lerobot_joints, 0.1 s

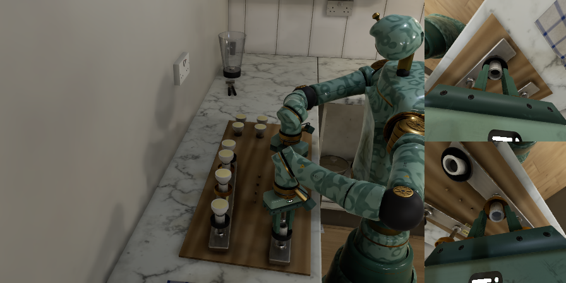R joints 82 -17 -74 76 122 -134 -101, 377 153 1040, 1 0 -100, -87 50 -1, 40. L joints 103 81 -101 121 121 -104 -164, 374 384 1014, 0 0 -100, 83 55 0, 28. Torso joints 360. Base. Camera 373 1304 1821, 18 -84 -51, -98 -20 -1
{"right_j1.pos": 82.5, "right_j2.pos": -16.6, "right_j3.pos": -74.0, "right_j4.pos": 76.4, "right_j5.pos": 121.8, "right_j6.pos": -134.4, "right_j7.pos": -101.4, "right_grip.pos": 37, "left_j1.pos": 103.3, "left_j2.pos": 80.9, "left_j3.pos": -101.4, "left_j4.pos": 120.7, "left_j5.pos": 121.5, "left_j6.pos": -103.8, "left_j7.pos": -164.2, "left_grip.pos": 25, "t1.pos": 359.5, "forward.pos": 0.0, "left.pos": 0.0, "turn_left.pos": 0.0}

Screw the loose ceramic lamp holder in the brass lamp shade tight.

{"right_j1.pos": 82.5, "right_j2.pos": -16.7, "right_j3.pos": -74.0, "right_j4.pos": 76.3, "right_j5.pos": 121.7, "right_j6.pos": -134.3, "right_j7.pos": -101.3, "right_grip.pos": 37, "left_j1.pos": 103.3, "left_j2.pos": 80.9, "left_j3.pos": -101.3, "left_j4.pos": 120.6, "left_j5.pos": 121.3, "left_j6.pos": -103.9, "left_j7.pos": -164.3, "left_grip.pos": 23, "t1.pos": 359.5, "forward.pos": 0.0, "left.pos": 0.0, "turn_left.pos": 0.0}
